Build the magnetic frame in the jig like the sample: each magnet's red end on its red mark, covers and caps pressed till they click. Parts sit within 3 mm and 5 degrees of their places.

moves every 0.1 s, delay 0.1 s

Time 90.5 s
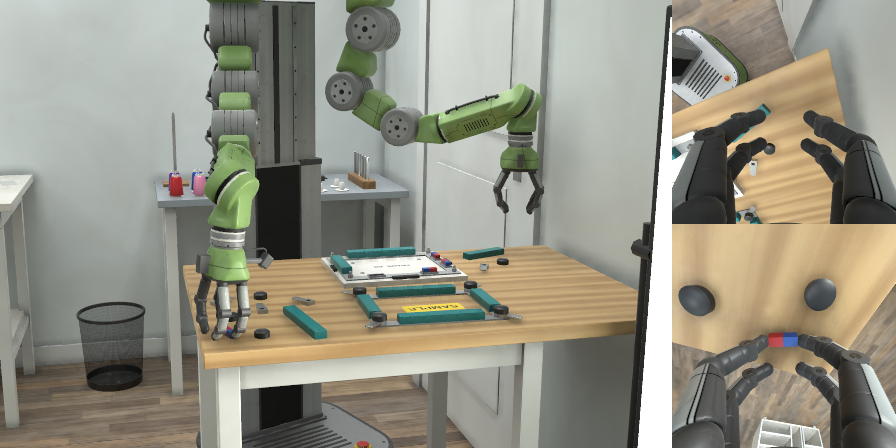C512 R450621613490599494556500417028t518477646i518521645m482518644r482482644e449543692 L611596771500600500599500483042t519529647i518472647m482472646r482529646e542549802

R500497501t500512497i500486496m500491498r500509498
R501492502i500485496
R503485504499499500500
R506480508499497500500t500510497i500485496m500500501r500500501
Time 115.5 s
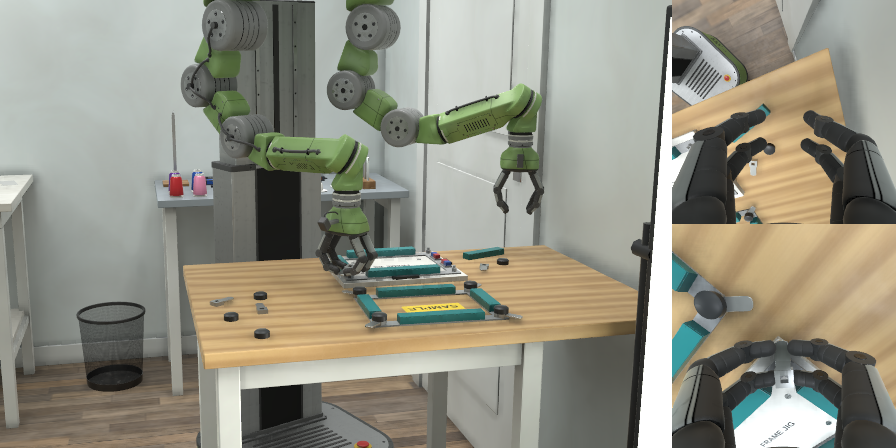C512 R506618696499600499417500556010t518485630i518511630m482515630r482485630e449550748 L611596771500600500599500483042t519529647i518472647m482472646r482529646e543550802

R500501500493500504500
R500503500487501507500
R499505501489501506500
R499506501494501503500
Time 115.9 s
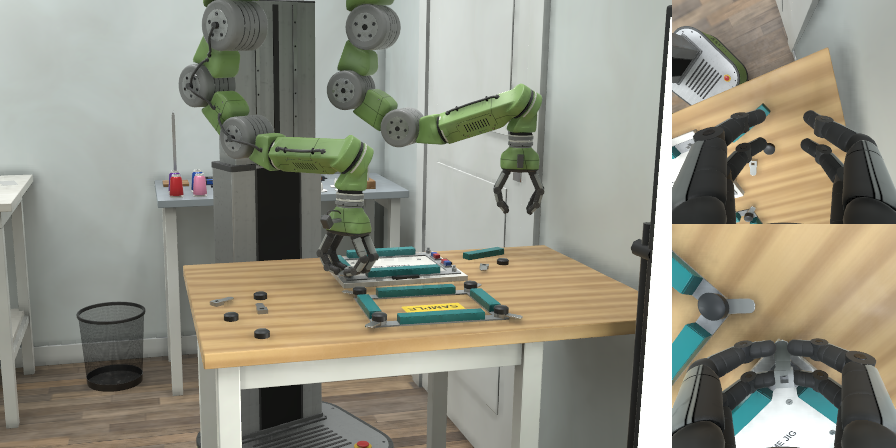C512 R506619696494599490417501556010t518485630i518511630m482515630r482485630e449550749 L611596771500600500599500483042t519529647i518472647m482472646r482529646e543550802

R499506500
R499505500
R499504500
hold
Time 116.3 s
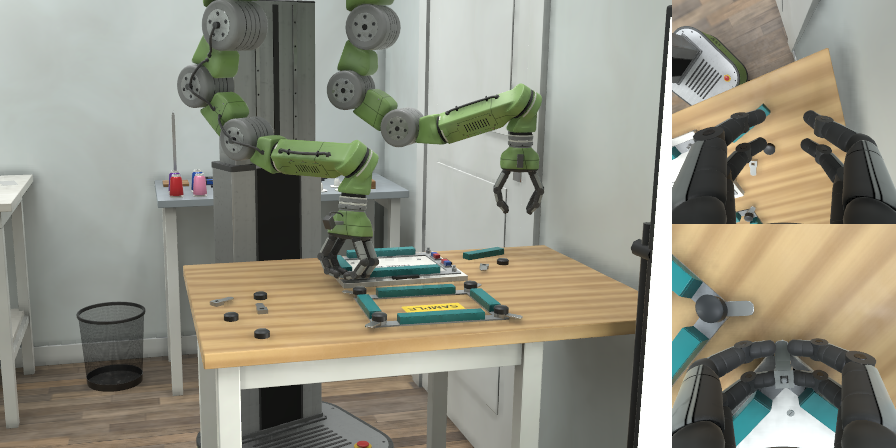C512 R506621695491598485418501557010t518485630i518511630m482515629r482485630e449551749 L611596771500600500599500483042t519529647i518472647m482472646r482529646e543550802

R499504501
hold
hold
R498501501500500501500
R498497501
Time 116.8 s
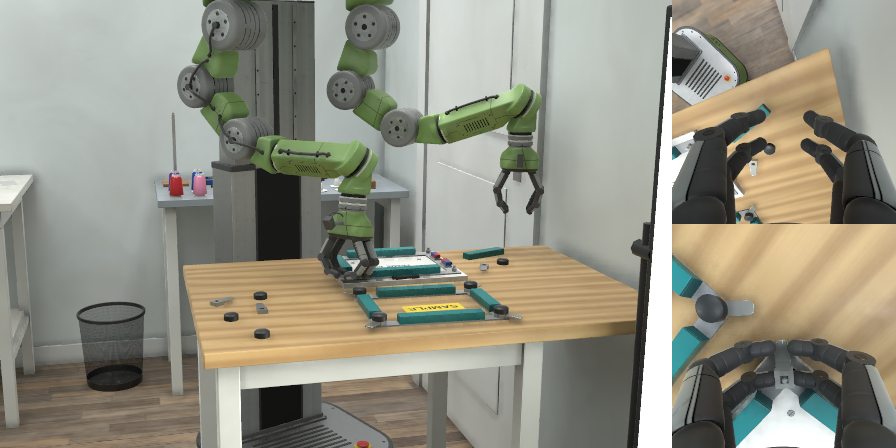C512 R506621695491598485418502557010t518485630i518511630m482515629r482485629e449551749 L611596771500600500599500483042t519529647i518472647m482472646r482529646e543550802

R499494501
R499491500
R499492501
R499495501
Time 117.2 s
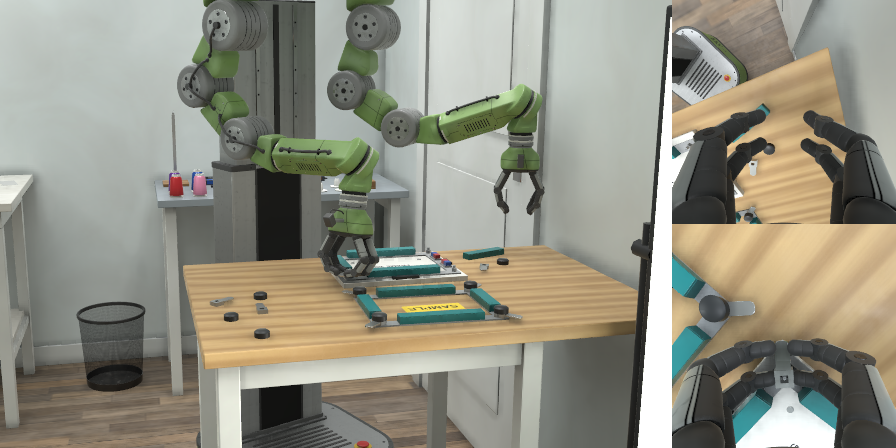C512 R506619695490598485418501557010t518485630i518511630m482515630r482485630e449551749 L611596771500600500599500483042t519529647i518472647m482472646r482529646e543550802

hold
hold
hold
R499501500499500500500
R499503500
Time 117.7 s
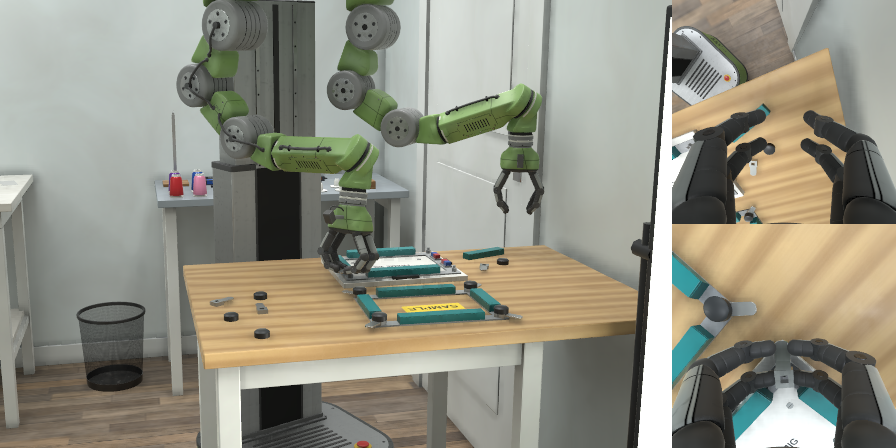C512 R506618696490598485418501557010t518485630i518511630m482515630r482485630e449550749 L611596771500600500599500483042t519529647i518472647m482472646r482529646e543550802

R499505501499500500500
R499506501
R499506500
R500505500
